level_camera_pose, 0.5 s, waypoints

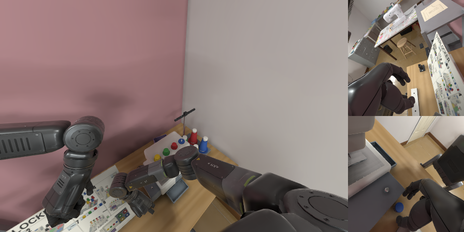R -145 732 174, -10 98 17, 82 18 -54, 48, tips 14 15 125, 23 79 126, 6 79 125, -10 40 66, -21 39 59. L -266 398 98, 0 100 0, 49 0 87, 35, tips 16 -22 124, 24 -71 126, 6 -72 125, -10 -40 66, -22 -40 59. Base. Camera 781, 0 64 77, 100 0 0
R464683294490598517582518446048t500500500i500500500m500500500r500500500l500500500 L434600275500600500549500587035t500500500i500500500m500500500r500500500l500500500 B500500500

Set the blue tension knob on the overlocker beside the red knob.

R463689294490598517583517446030t501510500i500490500m500491500r500500499 L433600275500600500548500588034i500501500l501500499
